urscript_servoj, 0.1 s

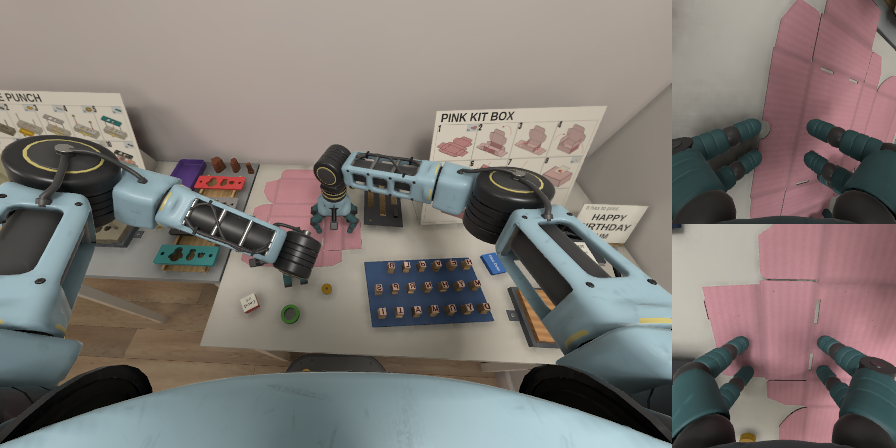R joints 76 8 -95 70 79 -79 -27, 492 4 14, 0 0 -100, -1 100 0, 70, tips 19 -44 129, 19 42 129, -19 45 129, -19 -43 129. L joints 90 26 -122 123 50 -83 -60, 390 117 15, 42 23 -88, 88 16 46, 40, tips 19 28 113, 19 -28 113, -19 -30 114, -19 28 113. Torso joints 679. Base. Head 0 56. Camera 119 0 567, 56 0 -83, 0 -100 0
servoj([1.3259, 0.1481, -1.6596, 1.2249, 1.3828, -1.3749, -0.4759]) # right
rq_move(96) # right
set_thumb([0.019, -0.044, 0.129]) # right
set_index([0.019, 0.042, 0.129]) # right
set_middle([-0.019, 0.045, 0.129]) # right
set_ring([-0.019, -0.043, 0.129]) # right
servoj([1.5748, 0.4470, -2.1341, 2.1444, 0.8753, -1.4541, -1.0450]) # left
rq_move(165) # left
set_thumb([0.019, 0.028, 0.113]) # left
set_index([0.019, -0.028, 0.113]) # left
set_middle([-0.019, -0.030, 0.114]) # left
set_ring([-0.019, 0.028, 0.113]) # left
set_torso([0.679])
set_base([0.000, 0.000, 0.0000])
set_head([-0.0010, 0.9757])

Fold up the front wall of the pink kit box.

servoj([1.3081, 0.1432, -1.6709, 1.2093, 1.3739, -1.3555, -0.4861]) # right
rq_move(129) # right
set_thumb([0.019, -0.040, 0.130]) # right
set_index([0.019, 0.041, 0.130]) # right
set_middle([-0.019, 0.044, 0.130]) # right
servoj([1.5938, 0.4546, -2.1174, 2.1369, 0.8978, -1.4565, -1.0648]) # left
rq_move(163) # left
set_thumb([0.019, 0.029, 0.113]) # left
set_middle([-0.019, -0.028, 0.113]) # left
set_torso([0.678])
set_base([0.000, 0.000, -0.0001])
set_head([-0.0010, 0.9738])
